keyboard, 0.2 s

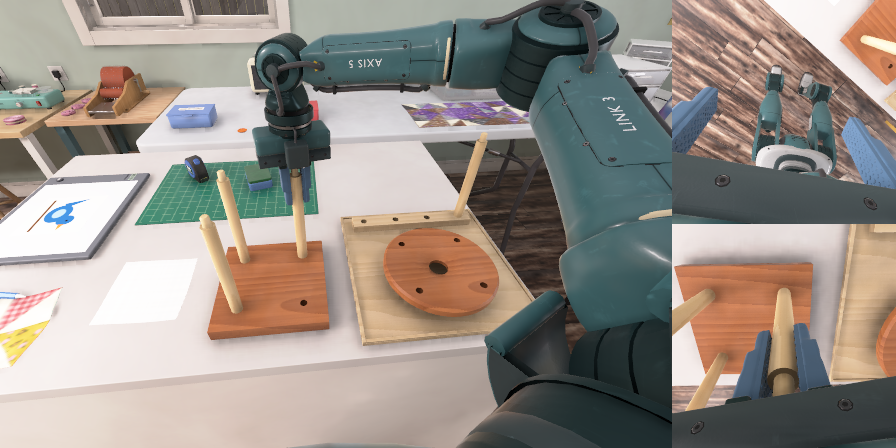R -68 301 435, -1 100 0, 95 1 31, 19. L -314 63 146, 0 100 0, 85 0 52, 110. Base. Head -31 40. Camera 478, 0 64 76, 100 0 0

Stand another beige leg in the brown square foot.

R> f2 x19
